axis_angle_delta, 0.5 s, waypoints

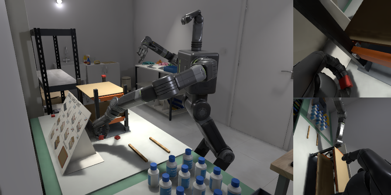R 303 -374 409, 46 30 -84, -6 95 30, 96, tips 15 -12 123, 23 106 124, 7 106 125, -10 40 66, -21 39 59. L 587 199 60, 2 -2 -100, -99 14 -2, 22, tips 15 -27 124, 24 -63 125, 6 -63 125, -10 -41 58, -21 -40 53. Base. Camera 463 1211 598, -12 -95 -30, -99 13 0

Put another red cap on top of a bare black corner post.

right position: -0.1 0.1 0.0; thumb: 0.1 0.0 0.0; index: 0.0 0.0 0.0; middle: 0.0 0.0 0.0; ring: 0.0 0.0 0.0; little: 0.0 0.0 0.0
left position: -0.6 0.3 12.2; rotation: -0.51 -0.31 0.80 6.7; gripper: 0.7; thumb: 0.1 -1.0 -0.2; index: -0.1 0.6 -0.2; middle: 0.0 0.6 -0.2; ring: -0.1 -0.1 -0.1; little: 0.0 -0.2 -0.2
base: 0.0 0.0 0.0
